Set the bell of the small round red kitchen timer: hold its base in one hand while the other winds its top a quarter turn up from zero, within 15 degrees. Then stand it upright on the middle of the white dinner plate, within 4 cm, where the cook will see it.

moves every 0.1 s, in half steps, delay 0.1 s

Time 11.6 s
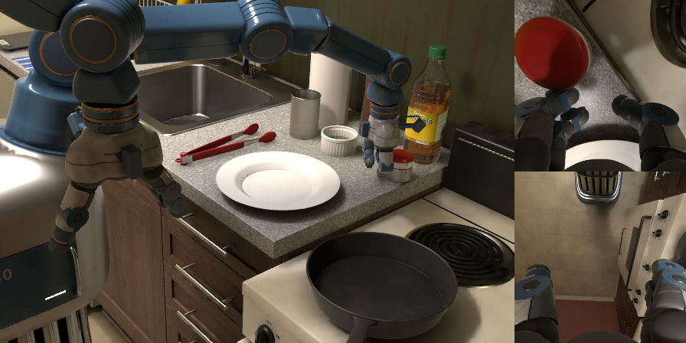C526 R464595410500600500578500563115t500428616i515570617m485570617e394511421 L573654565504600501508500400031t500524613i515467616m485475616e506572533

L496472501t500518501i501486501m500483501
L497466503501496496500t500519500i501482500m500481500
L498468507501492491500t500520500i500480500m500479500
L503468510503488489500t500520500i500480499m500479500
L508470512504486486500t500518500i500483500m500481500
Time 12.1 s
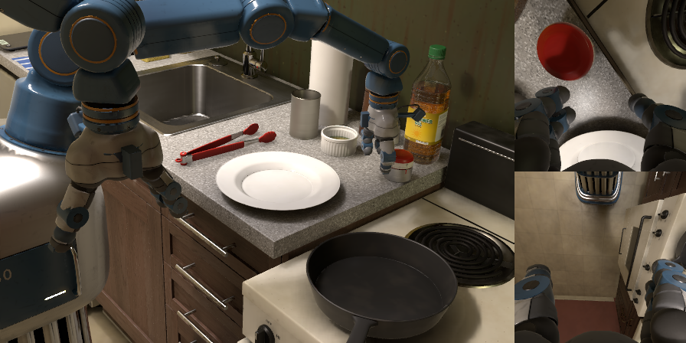C526 R464595410500600500578500563115t500428616i515570617m485570617e394511421 L573647566508600502512501401078t500551616i516450618m485451618e505562532

L514472517503486484500i500488499
L519474519503486482500m500493499
L521480519503486482500
L521486519503486484500
L521490519504488486500
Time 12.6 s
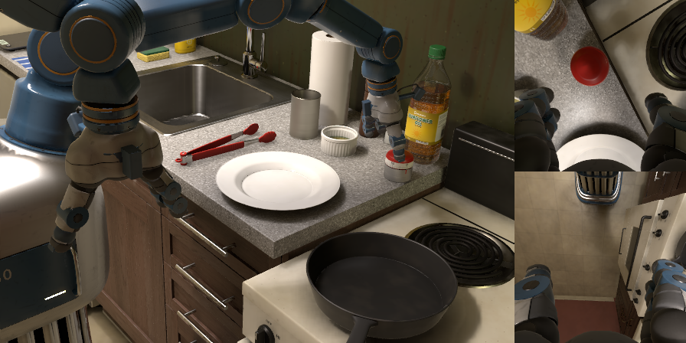C526 R464595410500600500578500563115t500428616i515570617m485570617e394511421 L577640569521598506524501403107t500566616i516436617m485436618e504556531

L520496517503490489500
L514502512501490491500
L509506510502492493500
hold
L503502501
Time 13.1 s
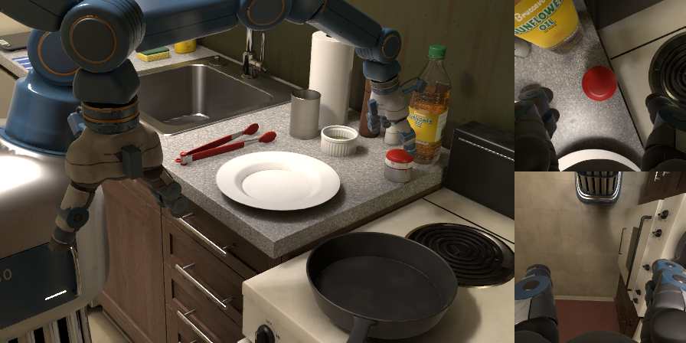C526 R464595410500600500578500563115t500428616i515570617m485570617e394511421 L581640573530595511534500406108t500566616i516435617m485435617e504557532

hold
hold
L505522503t500498500i500503500m500502500
L512542505t500493500i500508500m500508500
L517552507499500498500t500489500i500512500m500512500
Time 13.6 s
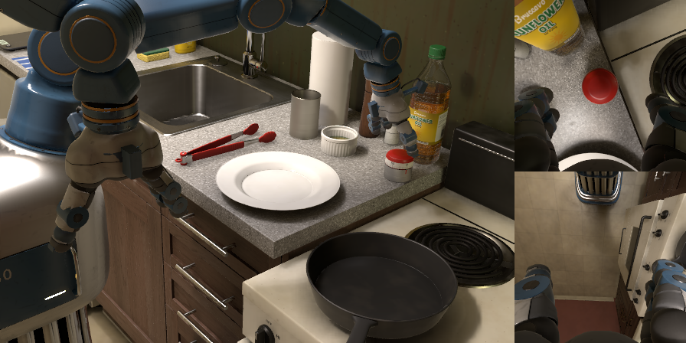C526 R464595410500600500578500563115t500428616i515570617m485570617e394511421 L582643574530595511534500406106t500565616i516437617m485436617e505563533

L517548507t500489500i500512500m500512500
L512536505t500489499i500512500m500512500
L507522502t500489500i500512500m500512500
L503510501t500489500i500512500m500512500
Lt500488500i500512500m500512500
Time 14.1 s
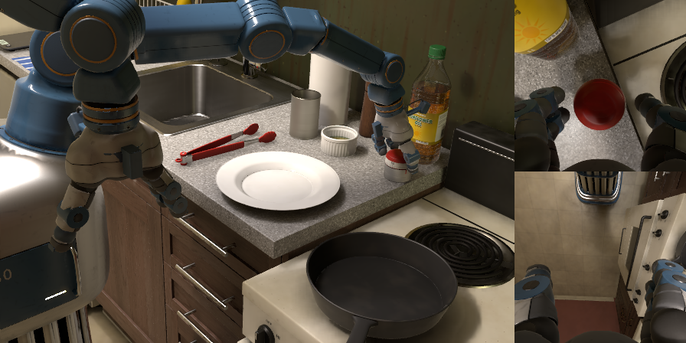C526 R464595410500600500578500563115t500428616i515570617m485570617e394511421 L586653575531595511534500406074t500550616i516453617m485453617e505574536

Lt500488500i500512500m500512500
Lt500488500i500512500m500512500
Lt500498500i500502500m500502500
Lt500490497i500507498m500508498
Lt500480493i500514495m500515495
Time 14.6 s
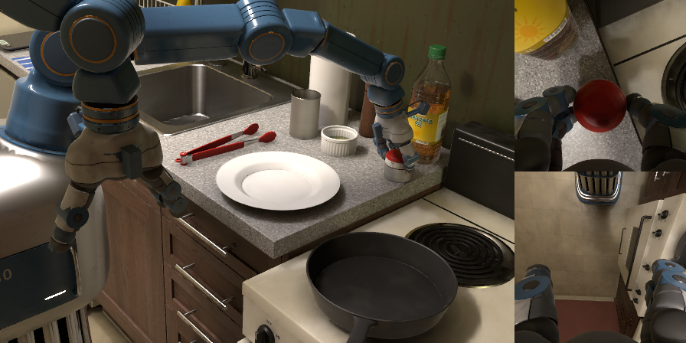C526 R464595410500600500578500563115t500428616i515570617m485570617e394511421 L586653575531594511534500406055t500540616i516463618m485462618e505574536

Lt500476490i499519493m500519493
hold
Lt500476490i499521493m501521493
R501500502502500499500 L500494500
R508508512514504498500 L494474496
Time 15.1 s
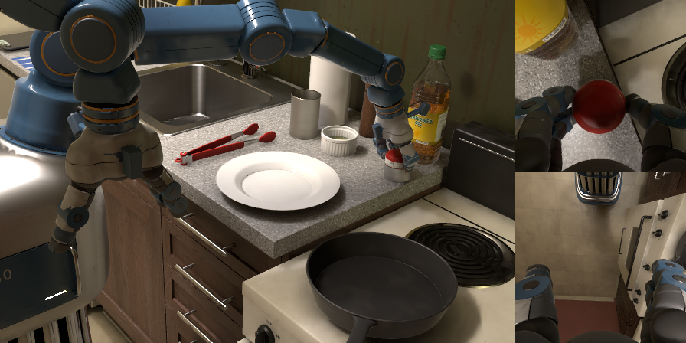C526 R465595410500600501578499563115t500428616i515570617m485570617e394511421 L586653575531595511534500406052t500538615i516464617m484463617e505574536

R518518524528506495500 L487450485498500501500
R523524526535508493500 L477430468489500506500
R524524528537508492500 L464426453478500511500
R524522530537508492500 L452430444473500515500
R525522532537508492500 L446440436470500516500
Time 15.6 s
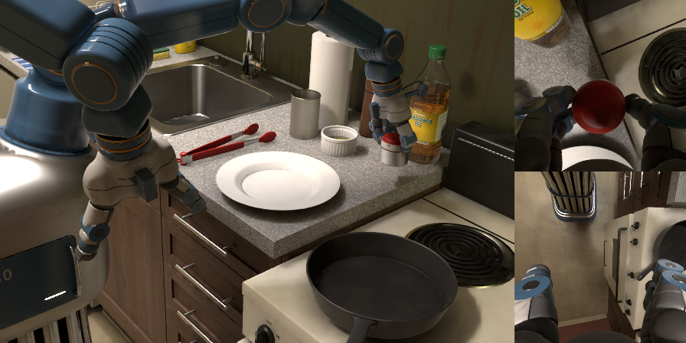C526 R471601417507595531581477554115t500428616i515570617m485570617e397519412 L579637565525597498534490407052t500538615i516464617m484463617e503554532

R524522530535508493500 L442448431470500516500
R524522530535508493500 L440454425469500514500
R525522532537508492500 L437460424469500514500
R525522532537508492500 L437464424470500516500
R525522532537508492500 L437468422470502516500
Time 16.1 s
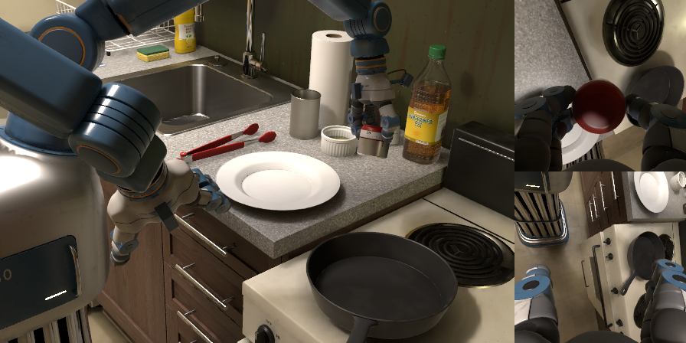C526 R478608426516578560582456536115t500428616i515570617m485570617e400531402 L563625545512595471537469413052t500538615i516464617m484463617e496536530

R525522532537508492500 L435472422470502516500
R525522532535508493500 L434476420470500516500
R525520532535508493500 L434478418470500516500i498521493m502522493
R523520532537510492500 L434480418468500517500
R524520534537510492500 L436482420468500517500
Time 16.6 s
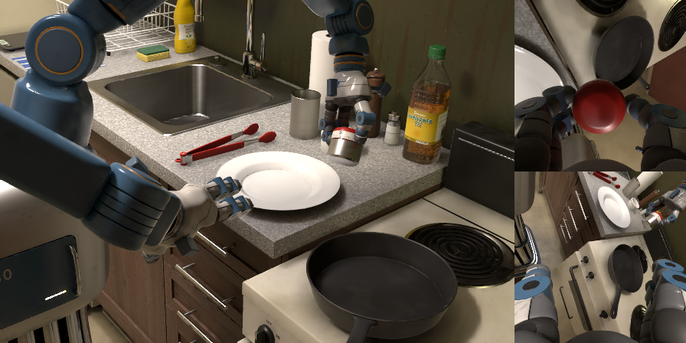C526 R484613433525555580581443514115t500428616i515570617m485570617e403544395 L547620526500586448542453422052t500538615i516464617m484463617e490528529

R524518534535508493500 L434484420469500514500
R526516534535508493500 L434486420469500514500
R524516536537508492500 L434488420470500516500
R524516536537508492500 L434490420470500516500
R524514536535508493500 L434490418469502514500
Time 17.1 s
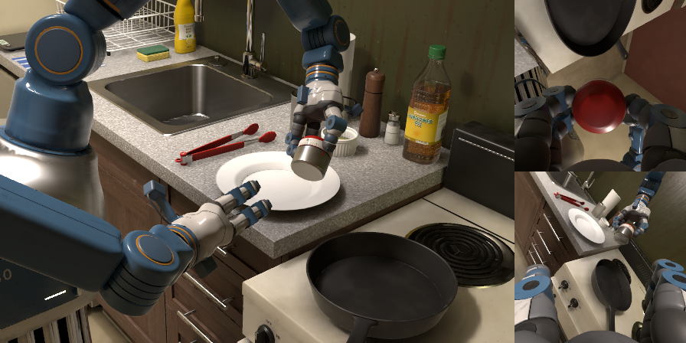C526 R492619444535520592576437484115t500428616i515570617m485570617e406570389 L528616502489564424550438440052t500538615i516464617m484463617e485522529

R523512539535508493500 L434492420471502514500
R523508539535508493500 L441494427473500513500
R521506537534508493500 L445496434475500512500
R517502532530508495500 L456498447480500511500
R512500525523506495500 L467498462486500509500
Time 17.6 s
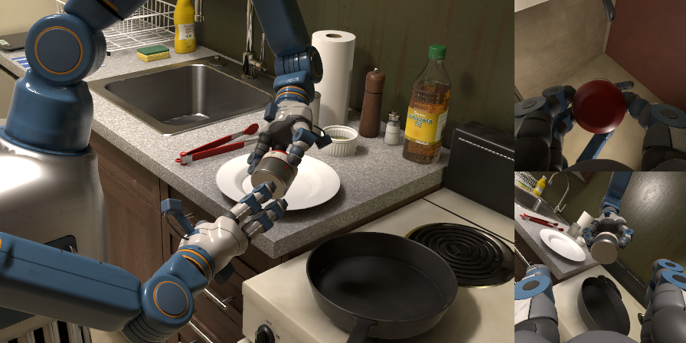C526 R497621453541491591571441462115t500428616i515570617m485570617e408587391 L513615484483544412557432454052t500538615i516464617m484463617e486522528

R507500515 L481498479491500505500
R502500506504502499500
hold
hold
R498498501 Li497521493m503522492
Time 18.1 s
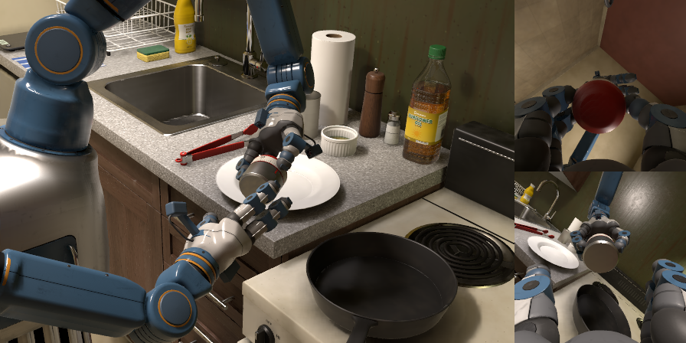C526 R499621455543482588569443455115t500428616i515570617m485570617e409594393 L510615480482539410559431458052t500538615i516464617m485463617e487523528

hold
R504496511t500504500i500494500m500494500
R512494532t500511500i500489500m500489500
R518490549500498500500t500512500i500489500m500489500
R522488554t500510499i500490499m500490499
R519490544t500510499i500490499m500490499
